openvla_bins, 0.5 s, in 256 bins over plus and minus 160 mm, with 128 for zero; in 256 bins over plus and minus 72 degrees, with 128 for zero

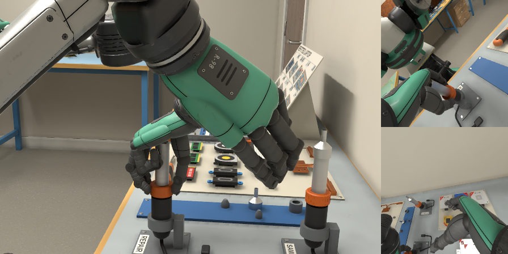R 47 2 492, 1 44 90, 88 42 -22, 96, tips 15 -12 123, 21 106 124, 4 106 125, -13 107 122, -28 104 102. L -49 94 747, -2 97 26, 94 11 -33, 29, tips 22 -24 125, 23 -70 126, 6 -65 125, -10 -43 56, -22 -41 51. Camera 402, 2 -96 -26

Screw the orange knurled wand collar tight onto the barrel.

128 128 128 128 128 128 255 128 128 128 128 128 128 128 128 128 128 128 128 128 128 128 128 128 128 128 129 128 39 130 138 131 128 122 129 127 124 129 128 128 128 128 128 128
